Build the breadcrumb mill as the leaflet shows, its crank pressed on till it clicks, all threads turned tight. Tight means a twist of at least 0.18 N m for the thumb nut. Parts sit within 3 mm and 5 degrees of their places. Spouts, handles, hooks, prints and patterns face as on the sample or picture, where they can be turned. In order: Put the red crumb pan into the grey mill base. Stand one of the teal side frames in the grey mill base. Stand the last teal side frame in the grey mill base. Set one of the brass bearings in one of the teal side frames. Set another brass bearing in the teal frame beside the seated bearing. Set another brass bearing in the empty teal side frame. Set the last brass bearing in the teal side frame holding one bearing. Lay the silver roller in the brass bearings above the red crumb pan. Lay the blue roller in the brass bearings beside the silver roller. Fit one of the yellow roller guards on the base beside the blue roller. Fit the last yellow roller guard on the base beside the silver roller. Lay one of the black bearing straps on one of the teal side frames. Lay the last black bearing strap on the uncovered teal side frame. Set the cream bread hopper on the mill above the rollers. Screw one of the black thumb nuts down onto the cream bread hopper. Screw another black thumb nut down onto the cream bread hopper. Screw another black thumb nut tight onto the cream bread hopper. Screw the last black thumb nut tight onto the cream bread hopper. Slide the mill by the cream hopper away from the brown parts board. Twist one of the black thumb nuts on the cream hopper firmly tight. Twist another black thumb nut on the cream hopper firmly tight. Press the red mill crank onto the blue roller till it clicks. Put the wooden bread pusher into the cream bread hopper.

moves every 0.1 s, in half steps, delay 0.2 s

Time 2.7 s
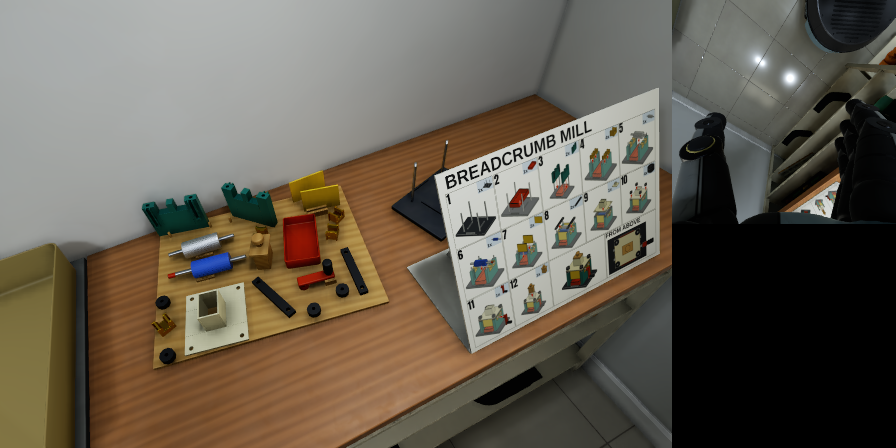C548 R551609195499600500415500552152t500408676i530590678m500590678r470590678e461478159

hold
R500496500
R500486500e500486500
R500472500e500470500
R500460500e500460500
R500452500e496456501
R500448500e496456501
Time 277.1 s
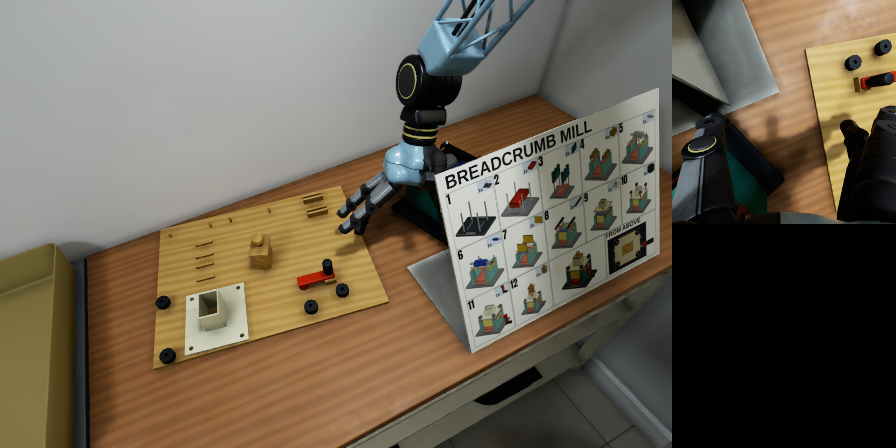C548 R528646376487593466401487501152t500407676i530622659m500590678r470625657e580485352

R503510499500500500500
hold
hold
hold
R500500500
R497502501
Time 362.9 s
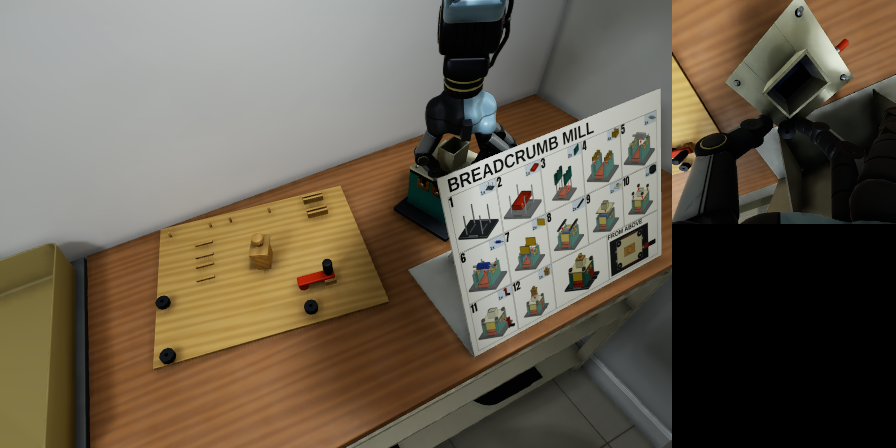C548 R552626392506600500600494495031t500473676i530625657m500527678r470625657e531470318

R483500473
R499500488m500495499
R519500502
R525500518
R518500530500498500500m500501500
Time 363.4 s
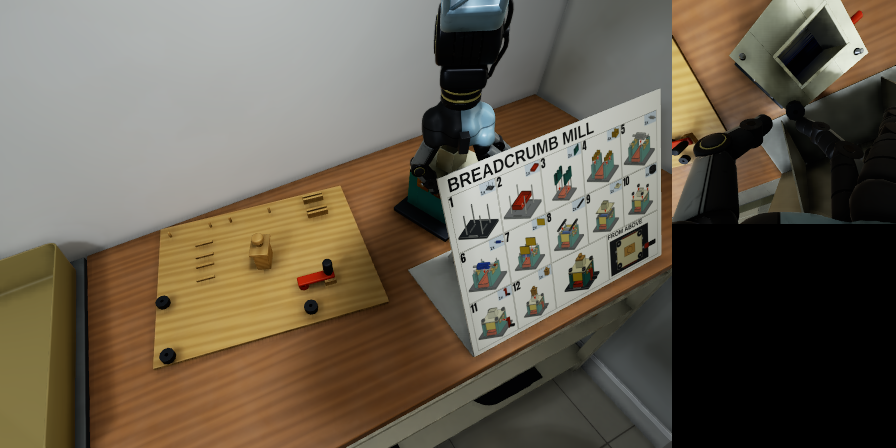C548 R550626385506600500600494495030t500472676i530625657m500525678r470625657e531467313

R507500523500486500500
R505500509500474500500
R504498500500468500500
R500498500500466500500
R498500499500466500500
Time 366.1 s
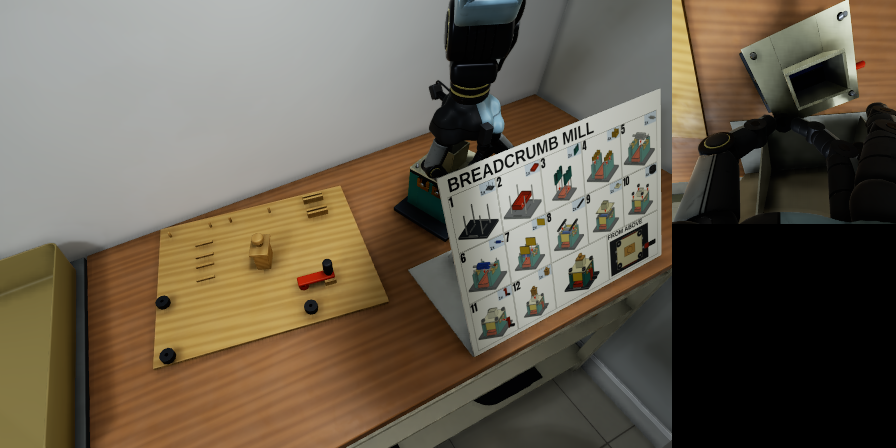C548 R554626390505600502594494533018t500478675i530610668m500519677r470610669e539465318

R500498500500530500500
R503498499500534500500
R503498499500534500500i500499500r500495502
R502498501500536500500
R500498500500536500500
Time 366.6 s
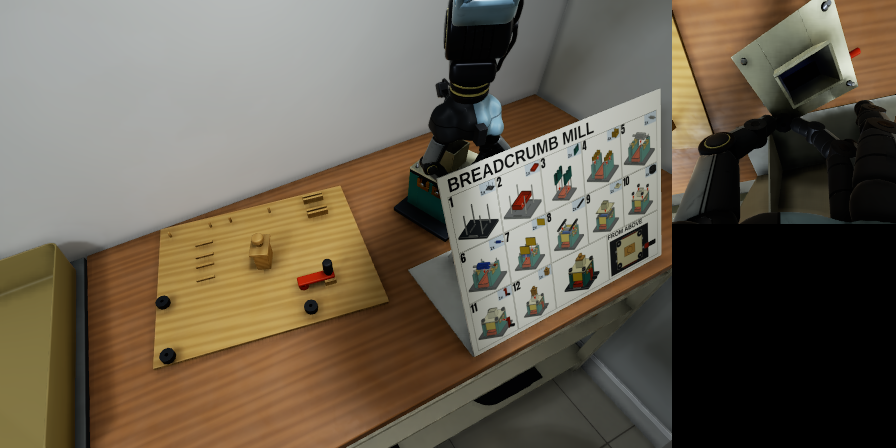C548 R554626390506600501599494515018t500478675i530600675m500519677r470599674e536467317

R501498498500536500500i500497501
R501498498500536500500
R500498500500534500500e476512494
R500498500500534500500i500497501
R501498498500536500500
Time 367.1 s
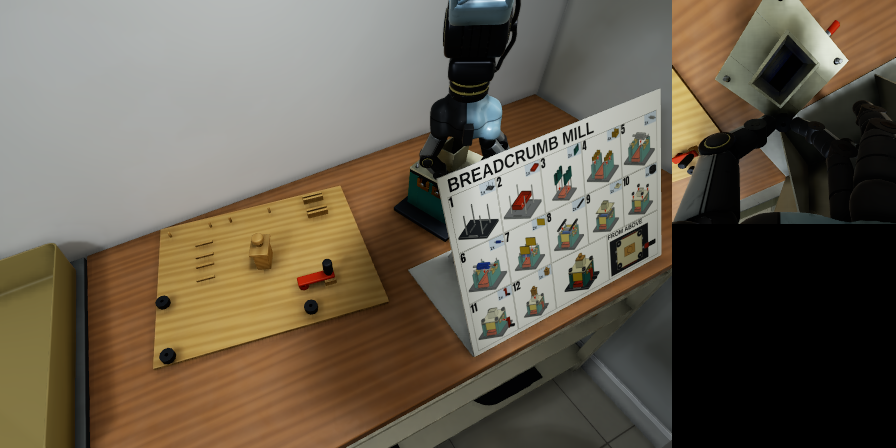C548 R554626390506600499598494481018t500478675i530597675m500519677r470595676e531469317

R501498498500536500500
R501498498500534500500
R501498498500534500500
R501498498500536500500
R501498498500536500500
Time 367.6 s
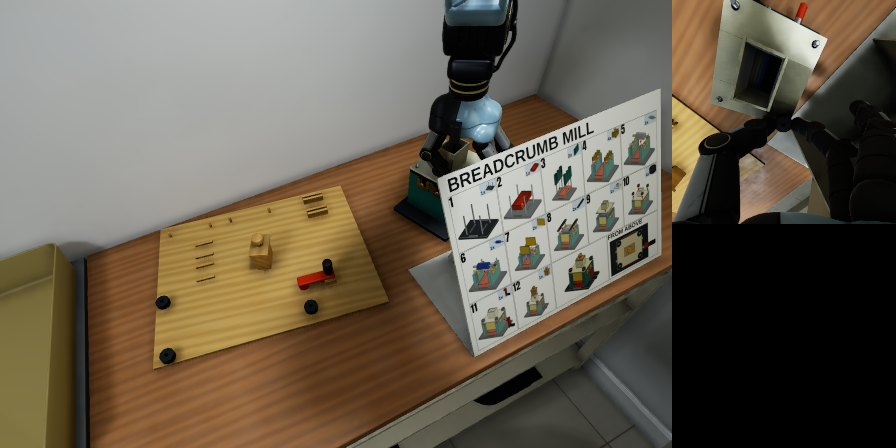C548 R554626390505600497587494450018t500478675i530594676m500519677r470595676e525473316

R501498498500534500500
R501498498500534500500
R501498498500536500500
R501498498500534500500
R501498498500520500500
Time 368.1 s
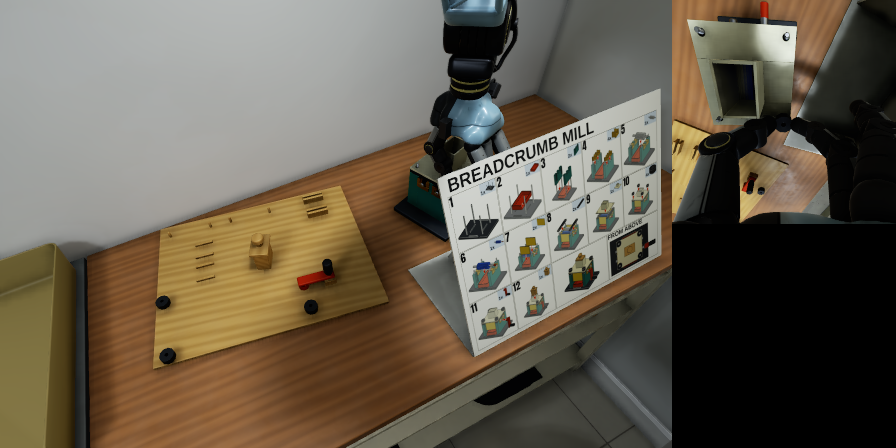C548 R554626390504600496566494425018t500478675i530594676m500519677r470595676e521476315

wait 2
Rt500517493m500475488
Rt500506498m500491497
Rt500499500m500500501
Rm500501500
hold
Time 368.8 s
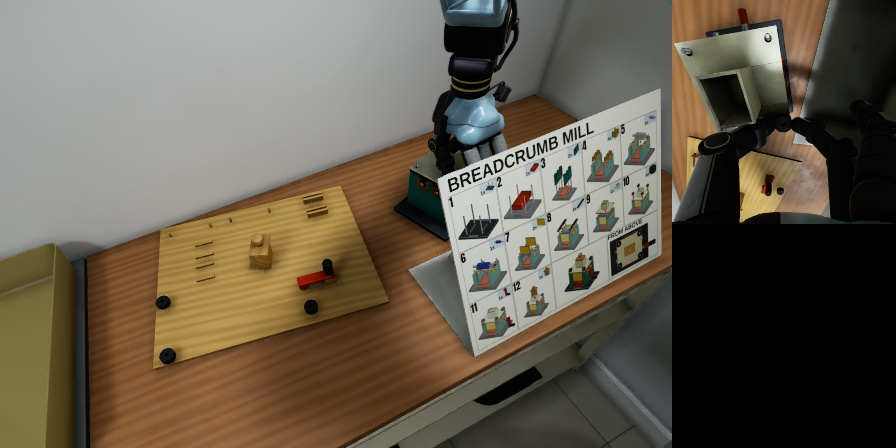C548 R554626390503600495553494415019t500477676i530594676m500519677r470595676e520477315

R500500500t500500499m500501499
Rt500498499m500503499
hold
Rt500497500m500502500
Rt500499500i500506497m500502500r500505497
Ri500518491m500502501r500516491
Rt500500501i500520489r500517491
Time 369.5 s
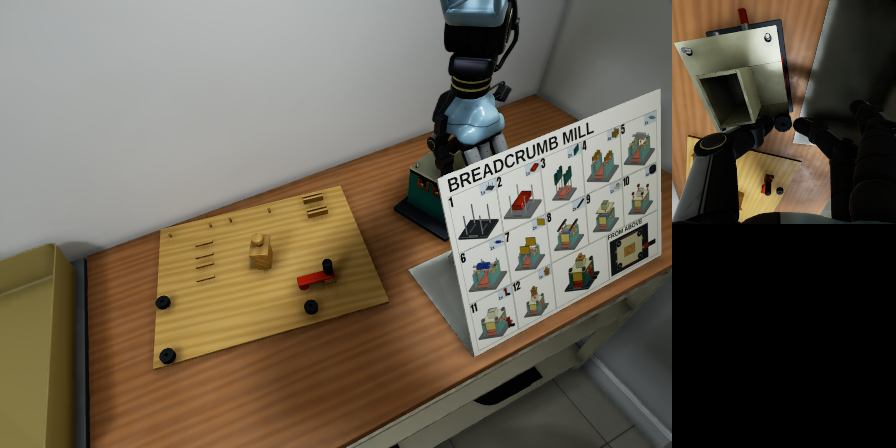C548 R554626390503600495553494415027t500473675i530594676m500523677r470595676e520477315

Ri500519488r500521487
R500500500500494500500t500499501i500512491r500515489
R500500500500488500500i500510492r500511491
R500500500500476500500i500507494r500506495
R500500500500464500500
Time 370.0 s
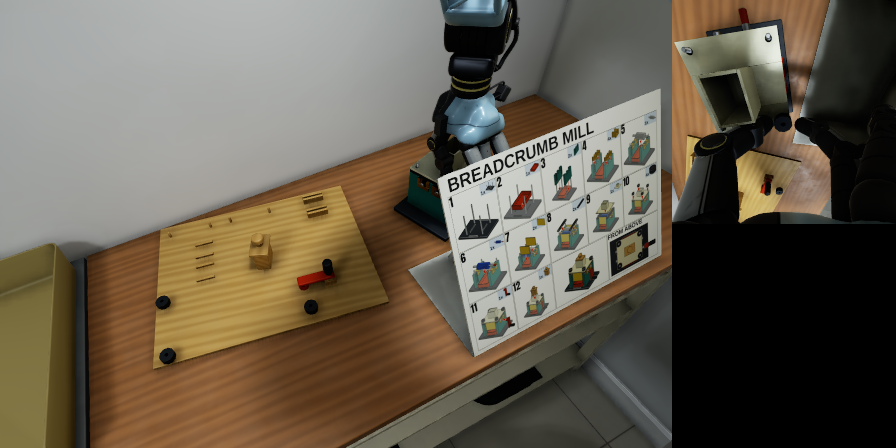C548 R554626390503600495555494417029t500472676i530619662m500525678r470620661e520477315

R500498500500452500500r500502499
R501498498500442500500
R503498499500436500500e527480503
R500500500499436502500
R500498500499444502500r500502498
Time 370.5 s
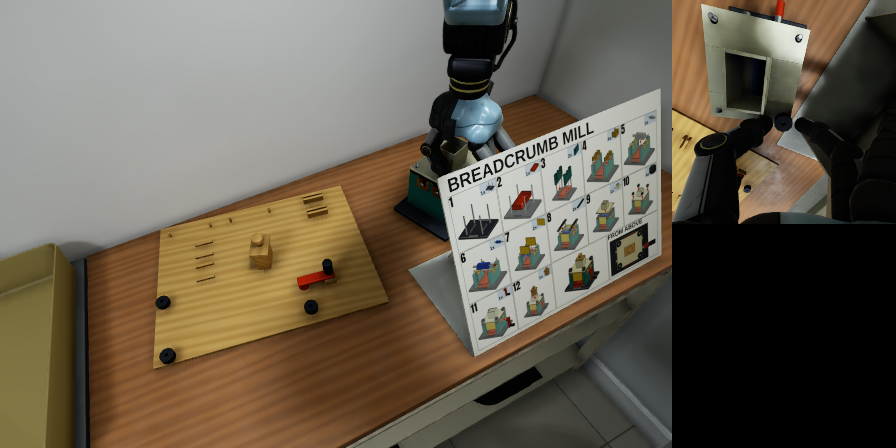C548 R554626390505600497581494442030t500472676i530624657m500525678r470625657e525473315

R500498500500454500500r500502498
R500498500502466501500
R498500499500476500500
R500500500500484500500
R500500500500492500500r500503497
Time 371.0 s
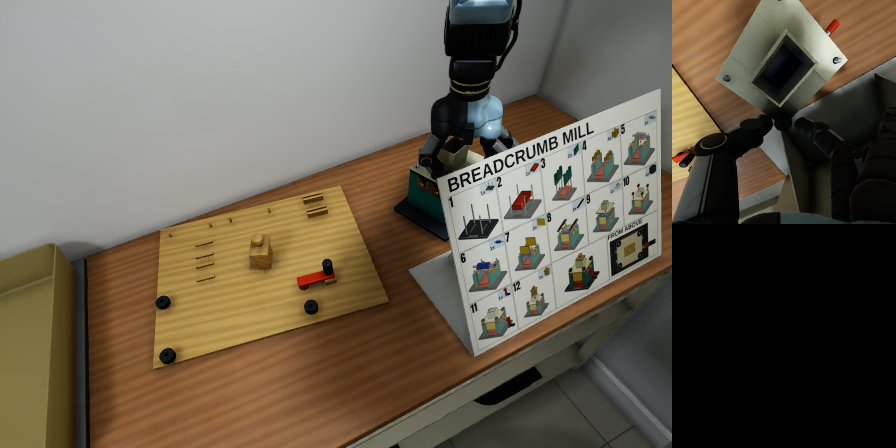C548 R554625390505600499599495487030t500472676i530625657m500525678r470623659e532469317

R501500498500496500500
hold
hold
hold
R501500498500502500500
